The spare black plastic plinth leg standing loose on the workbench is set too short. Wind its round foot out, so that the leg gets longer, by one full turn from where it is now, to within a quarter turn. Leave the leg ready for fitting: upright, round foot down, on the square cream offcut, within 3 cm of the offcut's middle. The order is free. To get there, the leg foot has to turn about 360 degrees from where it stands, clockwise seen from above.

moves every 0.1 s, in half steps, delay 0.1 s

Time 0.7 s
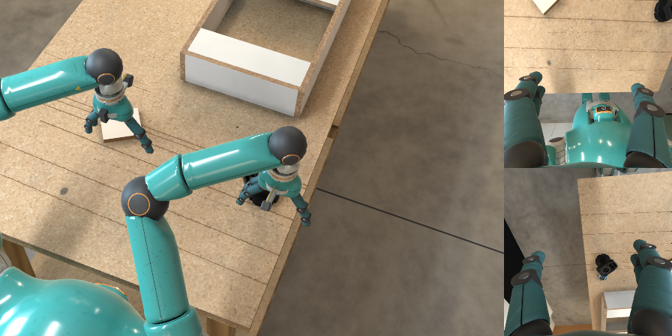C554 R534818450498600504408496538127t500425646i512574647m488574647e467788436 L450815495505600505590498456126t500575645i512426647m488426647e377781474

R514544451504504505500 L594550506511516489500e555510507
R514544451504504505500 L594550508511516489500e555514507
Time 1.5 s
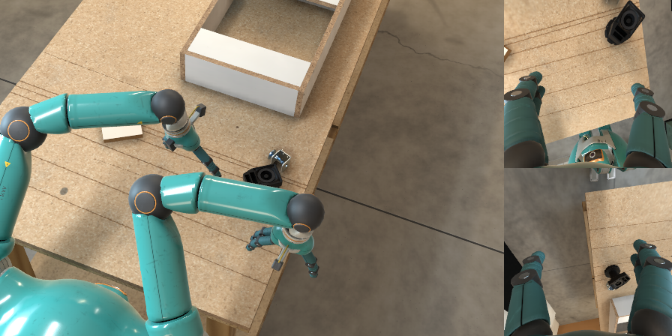C554 R540835431492599513411488543127t500425646i512574647m488574647e471788437 L491837498523596517574494433126t500575645i512426647m488426647e402789478

R499500498496550506500 L588552508516526482500
R498498501494566507500e507522521 L582550509516528482500
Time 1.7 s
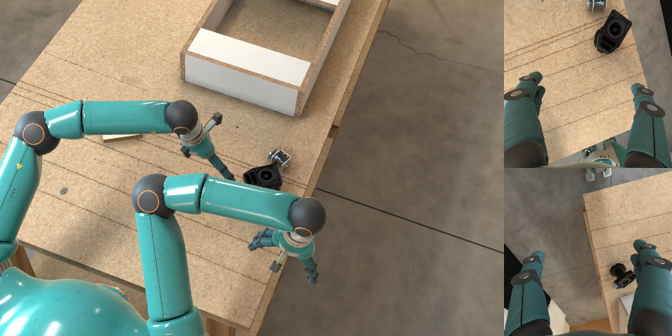C554 R540835430492599513418486555127t500425646i512574647m488574647e472789438 L501843498530593519567494426126t500575645i512426647m488426647e408793478

R499502503493574509500e508520518 L572552511516530482500
R501502502494576511500 L563546510518530481500
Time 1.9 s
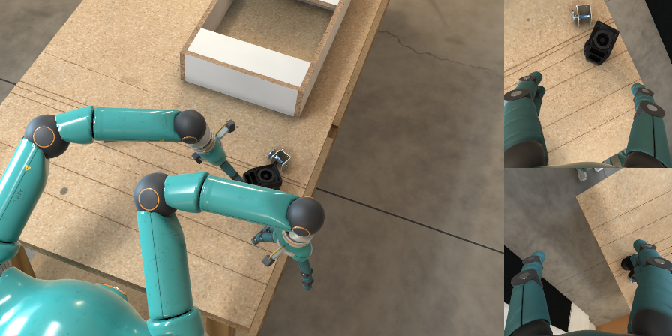C554 R540835430493599513435486575127t500425646i512574647m488574647e473792441 L510849499538590521558494419126t500575645i512426647m488426647e412797479

R500500500494576511500 L547540508516528482500
R500500500493578509500e511522517 L534530508515524485500
